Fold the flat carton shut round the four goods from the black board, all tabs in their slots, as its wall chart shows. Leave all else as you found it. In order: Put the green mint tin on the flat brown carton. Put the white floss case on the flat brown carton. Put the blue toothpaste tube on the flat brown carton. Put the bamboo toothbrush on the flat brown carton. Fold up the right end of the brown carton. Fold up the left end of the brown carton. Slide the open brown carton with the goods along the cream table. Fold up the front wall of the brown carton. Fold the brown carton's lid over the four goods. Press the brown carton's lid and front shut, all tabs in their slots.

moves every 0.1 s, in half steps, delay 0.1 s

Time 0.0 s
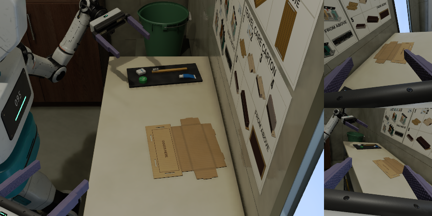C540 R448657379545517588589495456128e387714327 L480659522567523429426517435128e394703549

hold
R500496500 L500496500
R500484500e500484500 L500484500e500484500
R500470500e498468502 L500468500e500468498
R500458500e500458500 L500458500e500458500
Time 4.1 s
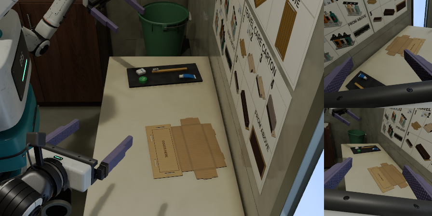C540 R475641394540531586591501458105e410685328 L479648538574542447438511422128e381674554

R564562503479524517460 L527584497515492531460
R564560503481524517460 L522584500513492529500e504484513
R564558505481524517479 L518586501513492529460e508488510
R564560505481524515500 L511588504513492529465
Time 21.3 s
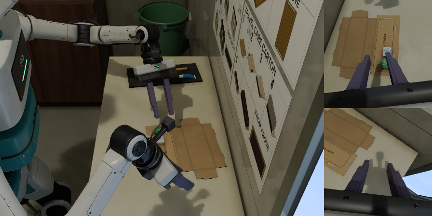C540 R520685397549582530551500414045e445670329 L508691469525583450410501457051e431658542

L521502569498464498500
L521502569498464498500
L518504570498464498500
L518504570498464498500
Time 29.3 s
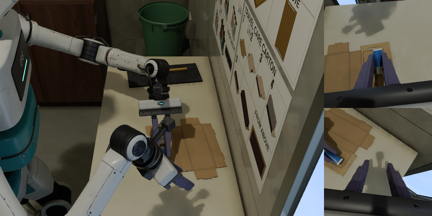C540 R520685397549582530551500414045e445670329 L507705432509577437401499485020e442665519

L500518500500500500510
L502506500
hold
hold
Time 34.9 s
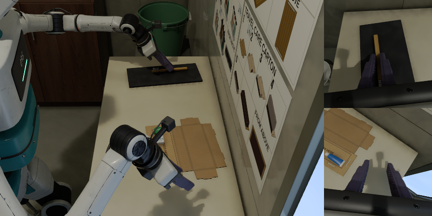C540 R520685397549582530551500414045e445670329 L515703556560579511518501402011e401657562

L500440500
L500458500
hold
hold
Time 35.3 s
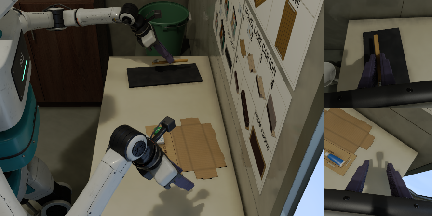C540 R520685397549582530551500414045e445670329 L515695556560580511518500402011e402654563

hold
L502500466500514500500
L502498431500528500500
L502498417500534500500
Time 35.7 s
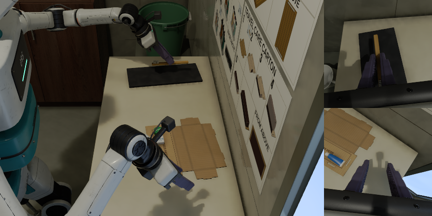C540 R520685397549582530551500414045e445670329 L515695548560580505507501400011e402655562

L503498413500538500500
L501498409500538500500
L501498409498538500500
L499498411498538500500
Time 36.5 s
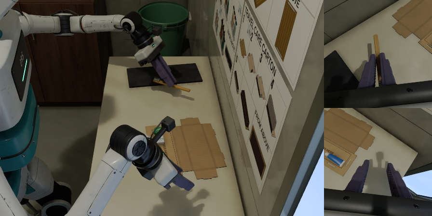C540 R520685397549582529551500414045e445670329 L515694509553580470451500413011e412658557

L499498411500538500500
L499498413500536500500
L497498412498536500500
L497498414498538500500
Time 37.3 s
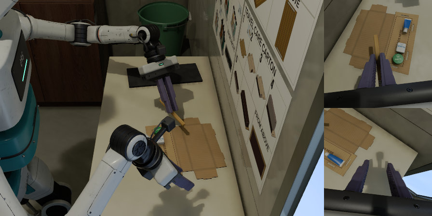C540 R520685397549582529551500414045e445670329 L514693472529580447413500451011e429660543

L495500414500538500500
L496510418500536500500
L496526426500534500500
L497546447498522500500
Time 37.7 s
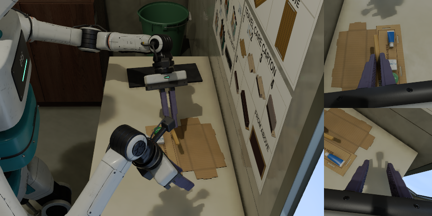C540 R520685397549582529551500414045e445670329 L513696451511580441402499482011e442658527

L500558467498510500500
L500552488
L499538496500498498510
L500520500
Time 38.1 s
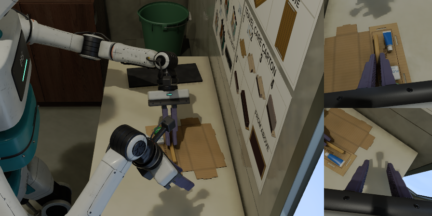C540 R520685397549582530551500414045e445670329 L513707446508579439401500486011e442662523

L500506502500500500500
hold
hold
hold
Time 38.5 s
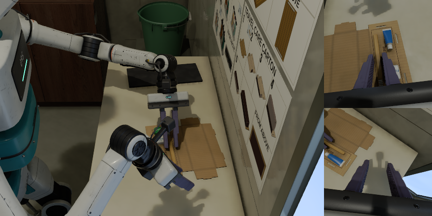C540 R520685397549582530551500414045e445670329 L513708447508579440401500486021e442662523

hold
hold
L502478500502494500500
L504458501502488500500
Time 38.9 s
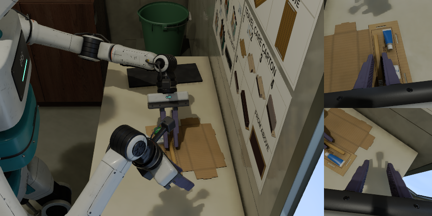C540 R520685397549582530551500414045e445670329 L513707447509579440401499485021e442662523

L506458503500478500500
L507466505500470500500e489504516
L510472510500466500500
L512476512500466502524
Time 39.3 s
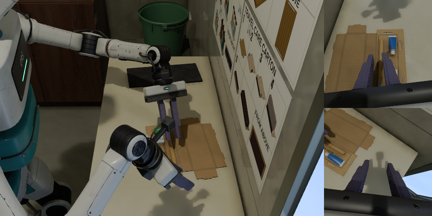C540 R520685397549582530551500414045e445670329 L515698448522580444407500464021e440661528

L515480519500466502500
L519484521502464500500
L522490526502464500500
L522494526500466502500
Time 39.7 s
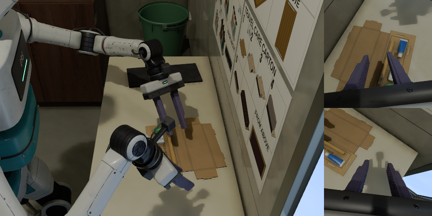C540 R520685397549582530551500414045e445670329 L519694453536580452420500440045e439661530

L522498528500466502500
L521502530502464500500
L519504530502464500500
L519504530500466500500
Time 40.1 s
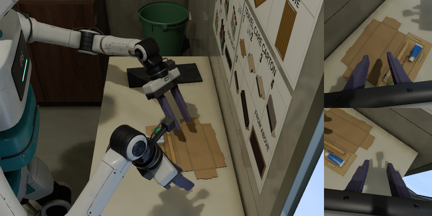C540 R520685397549582530551500414045e445670329 L523694458545581462437499422045e438661531

L519504530500466500500
R502500502500502500500 L519504530502466500500
R510504512500506500500 L520504528502466500500
R523510522500510500500 L520506528502464500500
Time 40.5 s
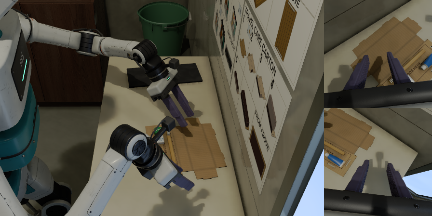C540 R521686398550582529549500413045e446670331 L528695466554581478463499407045e438662530

R531514532502514500500 L517512529502464502500
R534514538504516501500 L515514529502466500500
R535516543504516501500 L512518524500466500500
R539516545502518500500 L511524520500464500500
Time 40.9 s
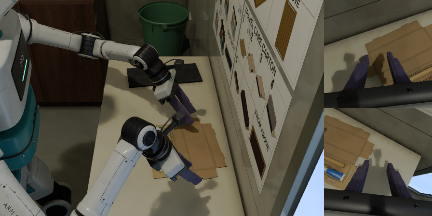C540 R529689407552582525539503408045e452673341 L531698472557582493489499401045e440663526

R539518545502518500500 L507526517502464500500e510502477
R537520543504518501500 L504528513502468500500e513492482
R534522538504518499500 L503530509502478500500e511488494
R529524533502516498500e517496529 L501532504500490500500e506490501
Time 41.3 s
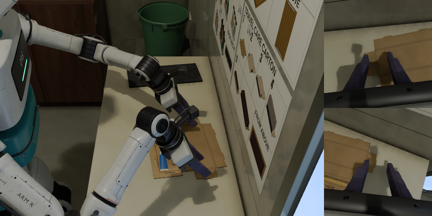C540 R537694416554582519525505403045e457674353 L532704475557582508513501401045e442662522

R522528526502514500500e513492517 L502526502e502496502
R515528517502512500500e507496509 L502520500500500500500
R508528510502508498500e502498500 L502516500
R506524503502506498500e499498496 L502514500
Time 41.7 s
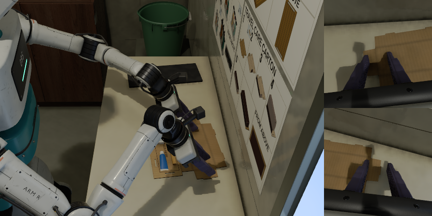C540 R541700420556582515516506402045e460672356 L533709475557582508514500401045e442662523

R502516500502504500500e499500496 L502516500500500502500
hold
hold
hold
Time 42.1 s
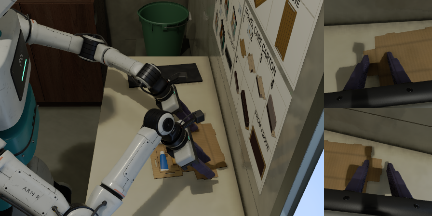C540 R541702421556582514515507401045e459672355 L533709475557582508514500401045e442662522

hold
hold
R504502501
hold
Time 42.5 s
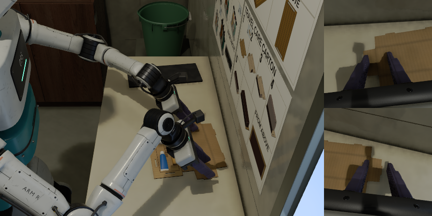C540 R541702420556582514515507401045e460672355 L533709475557582508514500401045e442662522

R504502501
hold
hold
R502520502
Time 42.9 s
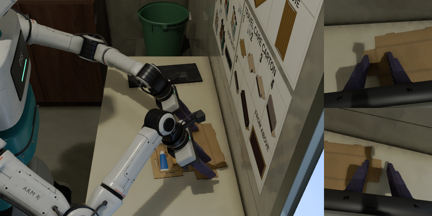C540 R541702420556582514515507401045e460672355 L533709475557582508514500401045e442662522

R501538504e496504497
R501538506e499498494
R503528505e503496496
R500516510e503498505
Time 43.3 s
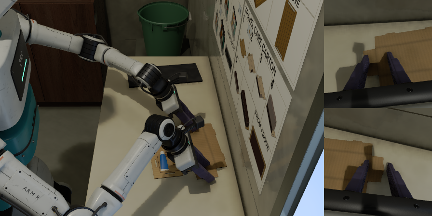C540 R541708422556582514515507401045e459673355 L533709475557582508514500401045e442662522

R499508516
R499508518500500502500
R500506514
R498500510
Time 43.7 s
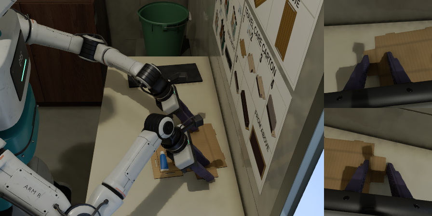C540 R541709423556582512513505401046e460672356 L533709475557582508514500401045e442662522

R498494510
R498484512
R498480510
R500494500
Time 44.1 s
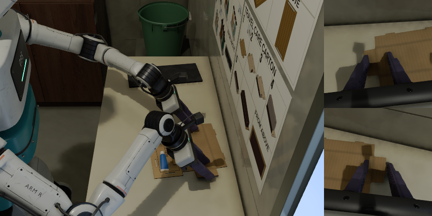C540 R541706423556582512514506401046e461672357 L533709475557582508514500401045e442662522

R504508490
R504520487
R503524496
R499516508
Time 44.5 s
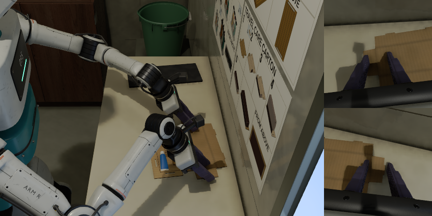C540 R541709422556582514514507401045e460672355 L533709475557582508514500401045e442662522

R499508518
R499502518
R500498514
R500494510
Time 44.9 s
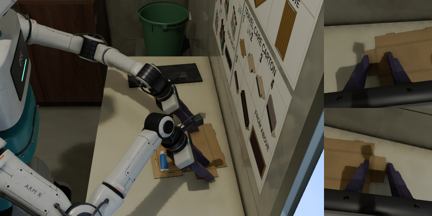C540 R541709423556582512513505401046e460672357 L533709475557582509514500401045e442662522

R498488510
R498482514506498501500
R499478520508498501500
R497478528510498502500
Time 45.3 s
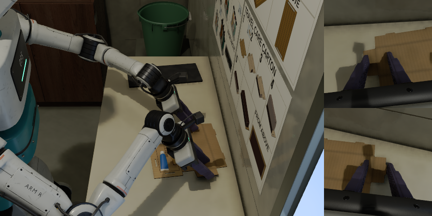C540 R541705424556582514514507401046e461671357 L533709475557582509514500401045e442662522

R496482534516498503500
R493492539522498504500
R497496532522500502500
R497498532524500502500
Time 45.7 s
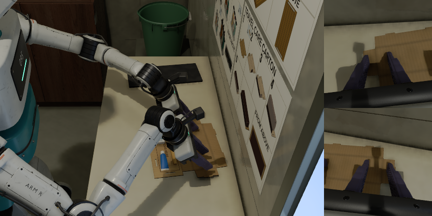C540 R540702431554580525514521403045e460672358 L533709476557581509515500401045e442662522

R498502532526500504500
R499510528526500504500
R498518522524500504500 L498512500
R500522514518500503500 L497500508496500501500
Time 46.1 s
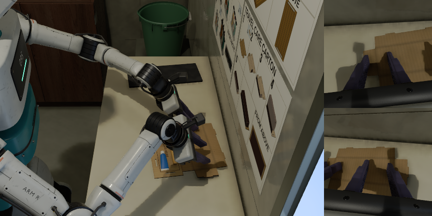C540 R539703437552576538513537408045e458675357 L533709476557581509515500401045e442662522

R499524508510500502500 L495486515494502501500
R497514504504500499500 L496484513
R498514502 L499492504498500500500
hold
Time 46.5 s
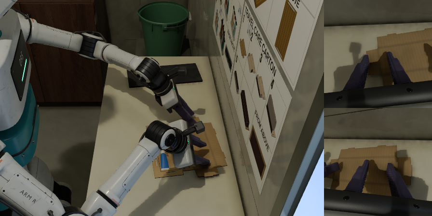C540 R539705438553573543513543411044e455678356 L533706478557582506514497401045e441662526

L502502500
hold
hold
hold
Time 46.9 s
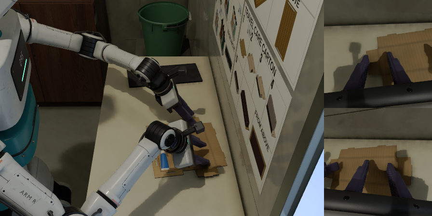C540 R539705438553573543513543411044e455678356 L533706478557582506514497401045e441662526

L502502500
hold
hold
R500496488486500502500 L502502498
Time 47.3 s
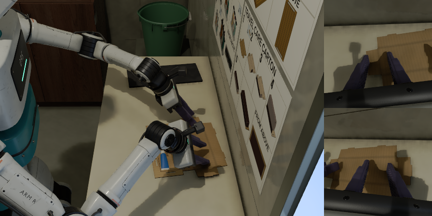C540 R539705438553573543513543411044e455678356 L533706478557582506514497401045e441662526

R503482472472498499500 L502504498
R510484455466498496500 L501508494504500501500
R510496443466500496500 L502512490506500501500
R510506441468500497500 L503514492506498501500
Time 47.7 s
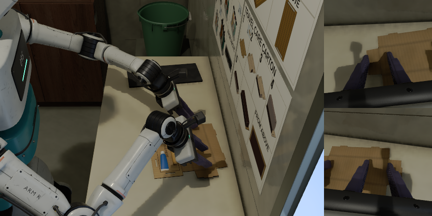C540 R540703429554580525515520403045e460672356 L533708476557582508514499401045e442662524

R511508449472500495500 L504516499
R505516470482500497500 L504520501
R501524492 L504524503
R501524504 L504526503500500502500
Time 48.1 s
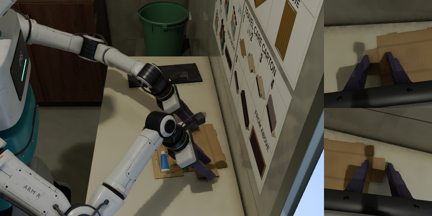C540 R541706422556582514515507401045e460671355 L534709476557581509515500401045e442662522

R503520509
R502514513
R499506516
R499502518
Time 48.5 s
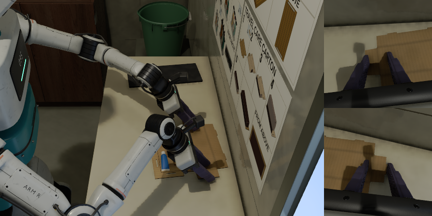C540 R541709423556582513514506401046e460672356 L534709476558581509515500401045e442662522

R499498520
R499494520
R498490522
R498488526506496501500
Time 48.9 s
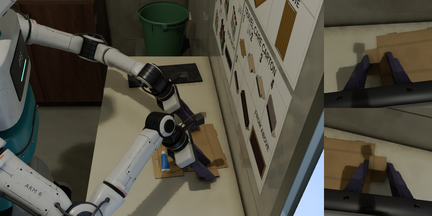C540 R542707423556582512514505401047e461671357 L534709476558581509515500401045e442662522

R495486528510496502500
R494486534514498502500
R493488539517498505500
R495492540521498506500
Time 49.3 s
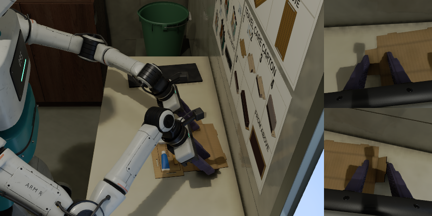C540 R540703428555581518514512402045e462671358 L534709476558581509515500401045e442662522

R498494536524498504500
R498496534526498504500
R498500534528500505500
R497510530526500502500
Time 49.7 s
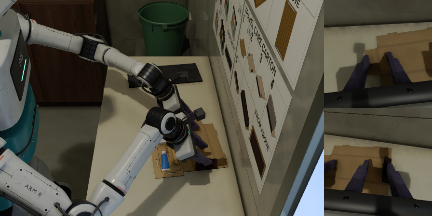C540 R540702436553578533514531406045e459674358 L534709476558581509515500401045e442662522

R498520522522500502500
R500526514516500503500
R501526508512500502500
R501520506
